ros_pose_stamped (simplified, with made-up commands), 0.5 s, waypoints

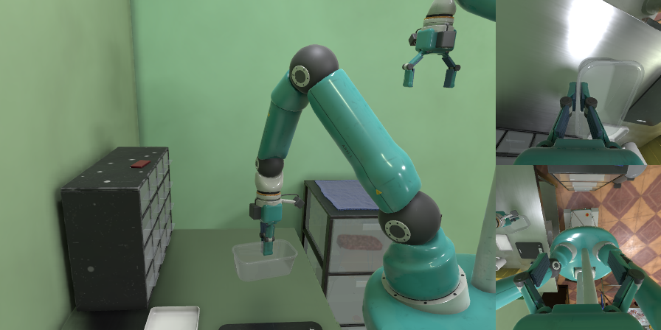R 302 35 508, 0 0 -100, 0 -100 0, 96. L 307 425 81, -7 1 -100, -97 -25 6, 5. Camera -507 580 540, 96 -12 -26, -12 -99 2
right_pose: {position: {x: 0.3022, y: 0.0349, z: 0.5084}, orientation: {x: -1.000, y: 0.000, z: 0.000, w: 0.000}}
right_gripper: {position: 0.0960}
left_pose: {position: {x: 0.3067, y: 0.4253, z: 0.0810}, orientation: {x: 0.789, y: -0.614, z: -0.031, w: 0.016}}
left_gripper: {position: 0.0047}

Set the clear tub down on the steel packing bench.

right_pose: {position: {x: 0.3019, y: 0.0347, z: 0.5084}, orientation: {x: -1.000, y: 0.000, z: 0.000, w: 0.000}}
left_pose: {position: {x: 0.3033, y: 0.4223, z: 0.0411}, orientation: {x: 0.779, y: -0.625, z: -0.034, w: 0.048}}
left_gripper: {position: 0.0004}
